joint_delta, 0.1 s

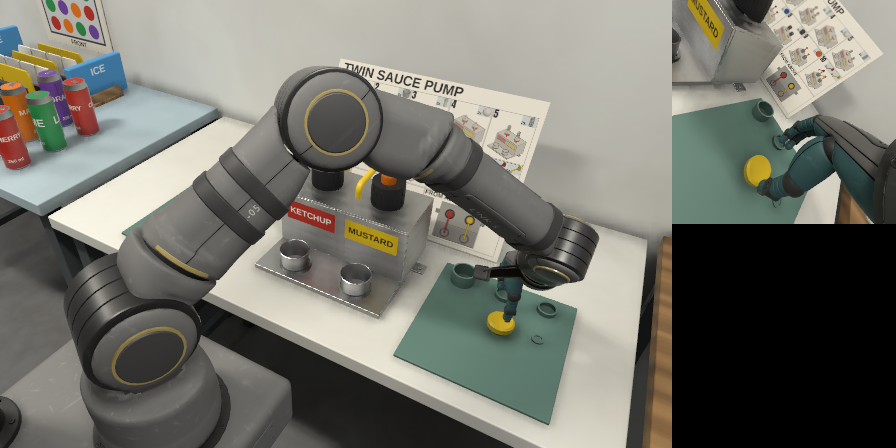R joints 27 45 -27 87 69 55 -105, 474 -291 67, 0 1 -100, 96 28 0, 54, tips 13 6 104, 20 72 105, 5 73 105. Torso joints 534. Base. Camera -136 -322 616, 70 38 -60, 49 -87 2

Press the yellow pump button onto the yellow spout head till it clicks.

R493512492509528486483501t500500500i500501500m500500500 T501
